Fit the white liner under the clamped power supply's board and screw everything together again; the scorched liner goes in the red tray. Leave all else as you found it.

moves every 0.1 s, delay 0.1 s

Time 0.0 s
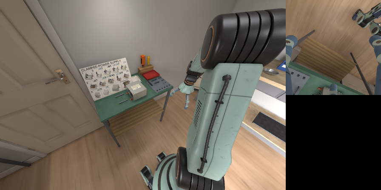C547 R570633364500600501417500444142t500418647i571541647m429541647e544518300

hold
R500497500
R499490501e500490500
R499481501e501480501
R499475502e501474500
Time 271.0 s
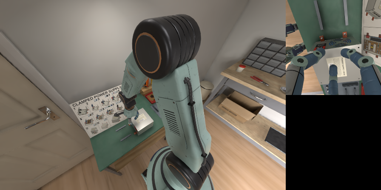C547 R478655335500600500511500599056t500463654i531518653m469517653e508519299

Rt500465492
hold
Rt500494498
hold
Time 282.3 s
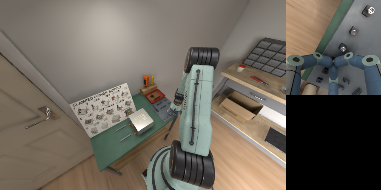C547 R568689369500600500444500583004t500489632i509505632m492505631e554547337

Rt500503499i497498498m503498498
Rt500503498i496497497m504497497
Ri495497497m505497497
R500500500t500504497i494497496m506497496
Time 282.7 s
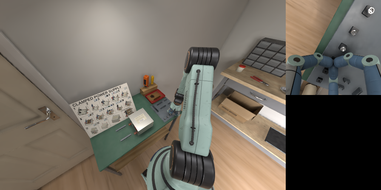C547 R568689368500600500444500583004t500490632i508505631m492505631e554547337

hold
Rt500502499i497498498m503498498
Rt500499500i500500499m500500499
Rt500498500i502501500m498501500
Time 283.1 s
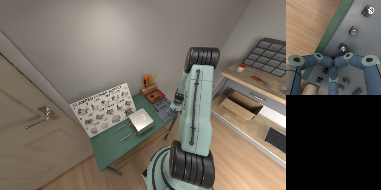C547 R568689368500600500444500583003t500490632i508505632m492505632e554547337

Rt500496500i504502500m496502500
Rt500496500
Ri503502501m497502501
hold
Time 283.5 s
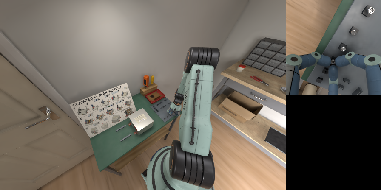C547 R568689368500600500444500583011t500486632i512506632m489506631e554547337

Rt500499501m498501501
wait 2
R500499499
hold
R499499499
hold
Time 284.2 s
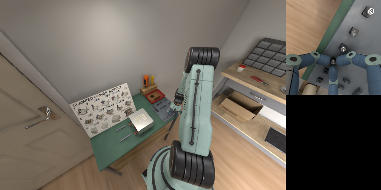C547 R568689368500600500444500583014t500485633i513507632m487508632e554546337

hold
hold
R501501501
R502502501
R501502501
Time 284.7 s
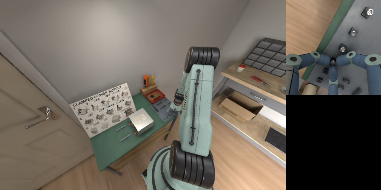C547 R568689368500600500444500583014t500485633i513507632m487508632e554546337

hold
hold
hold
Rt500505500i496498500m504498500
hold
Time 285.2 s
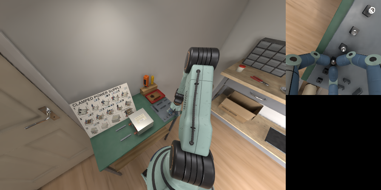C547 R568689368500600500444500583014t500485633i513507632m487508632e554547338

Rt500505500m504498500
Rt500502499i498499499m503499499
Ri500499500m501500500
Rt500502498i497498498m503498498
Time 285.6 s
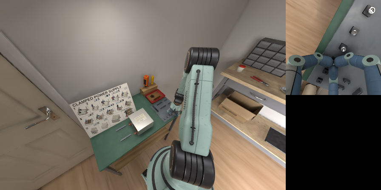C547 R568689368500600500444500583005t500490633i509506632m491506633e554547338

Rt500503498i496497497m504497497
hold
hold
Ri495498497m504498498
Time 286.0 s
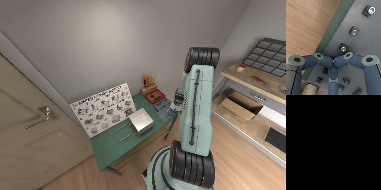C547 R568689368500600500444500583004t500490632i509505632m491505632e554547338

Rt500503498i494498496m504498497
Rt500504498i494497496m505497497
Ri493497496m506497496
R500500500t500505497i493496495m507497495
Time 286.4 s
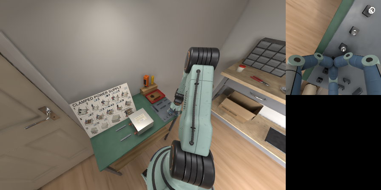C547 R568689368500600500444500583003t500491632i509505632m491505632e554547338

R500499500
R500498500t500504497i493497495m506497496
R500497500t500504498i494497496
R500495500t500503498m505497497
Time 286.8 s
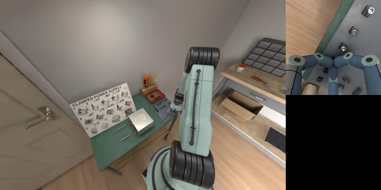C547 R568688368500600500444500583003t500491632i508505632m491505632e554546337

R500492500m505498497
R500493500i495498496m504498497
R500497500t500502498i496498497
Rt500502499m503499498
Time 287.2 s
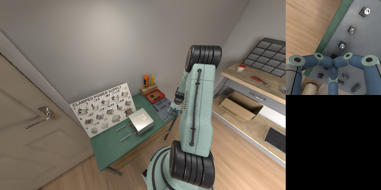C547 R568686368500600500444500583003t500491632i508505632m491505632e554544336

hold
hold
R491490499
R479481497
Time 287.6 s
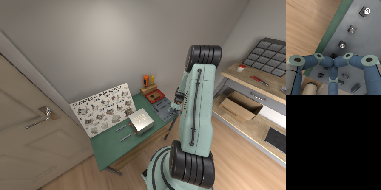C547 R567685368500600500445500583003t500490632i508505632m491505632e554544336

R466479496i497499498
R457481495
R454483496t500501499m502499499
R453482496
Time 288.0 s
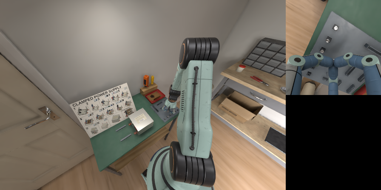C547 R552676367501600500444500583003t500491632i508505632m491505632e544537331

R453482495
R453482495
R453485494
R452487493
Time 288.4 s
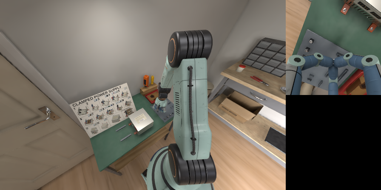C547 R531669365501600500444500583003t500490632i508505632m491505632e532530324

R451489491t500502499
R451492490
R452496489
R451499487
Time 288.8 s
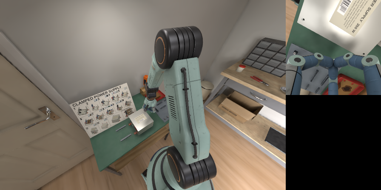C547 R509665361501600500445500583003t500491632i508505632m491505632e521527319

R452501487t500501499
R451502486m502500499
R452502486i498499499
R452502486
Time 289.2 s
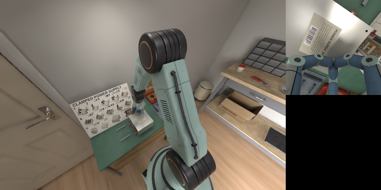C547 R488665355501600500445501583003t500491632i508505632m491505632e510528315

R459501488
R467501490i498499498
R482501495
R494500499
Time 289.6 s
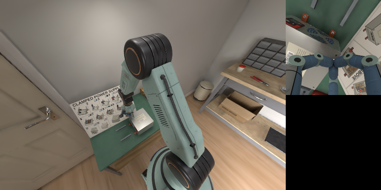C547 R471665350500600500444500583003t500491632i508505632m491505632e501530312

Ri497499498m502499498
Ri497498498m503499498
R500501500t500502499
R500504500i496498498m503498498
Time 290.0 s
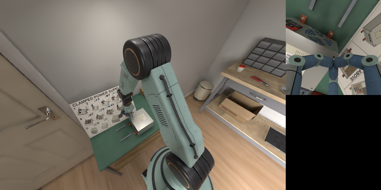C547 R471665350500600500444500583003t500491632i508505632m491505632e500531312

R500506499
R500506499
R501503500m503499498
R501502501i497499498
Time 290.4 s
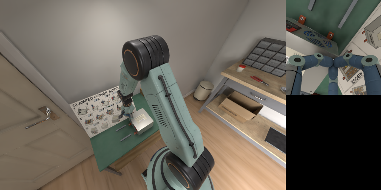C547 R471668350500600500444500583003t500490633i508505632m491505632e499532313

Rt500501499i498499498m502499499
R500501501
R500501501m501500499
R500502500
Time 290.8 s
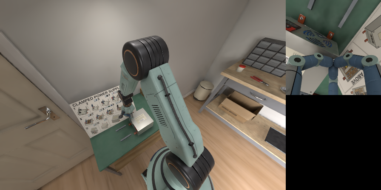C547 R471668350500600500444500583003t500490632i508505632m491505632e499532314

R500502500m502499499
Rt500502499i497498498m503499498
Rt500501499i498499499m502499499
hold
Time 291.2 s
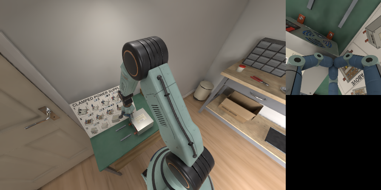C547 R471669350500600500444500583003t500490632i508505632m491505632e499532314

hold
R499501500
R499502501i498499498
R499502500t500502499i497498498m503499498
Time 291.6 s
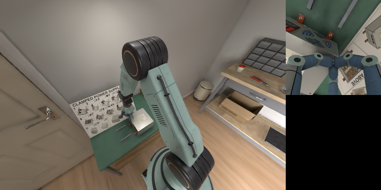C547 R471669350500600500444500583003t500491632i508505632m491505632e499533314

Rm503498498
R500501500t500503498
R501501501m504498497
Ri496498498
R500501500
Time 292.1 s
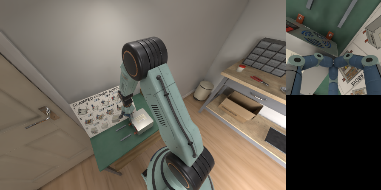C547 R471669351500600500444500583003t500491632i508505632m491505632e499533315

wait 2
Rt500502499i498499499m502499499
Rt500500501i499500500m501500500
Rt500498500i502501500m498501500
Rt500495500i504502500m496502500
hold
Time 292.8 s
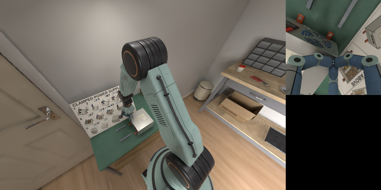C547 R471669350500600500444500583005t500490632i509505632m491505632e499533314

Rt500496500i503502500
hold
Ri501501500
Rm499501501
Ri501500501
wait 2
R501494500
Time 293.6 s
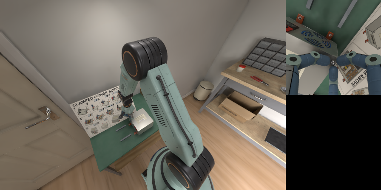C547 R471670350500600500444500583014t500485632i513508633m487508633e499533315

R501489500
R500492500
R500497500500500499500
hold
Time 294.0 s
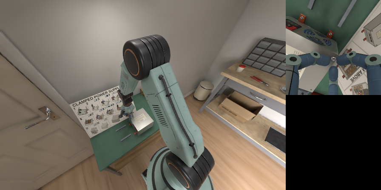C547 R471667350500600500444500583015t500485632i513508633m487508633e500531313

hold
R515500505
R532499509
R546498513
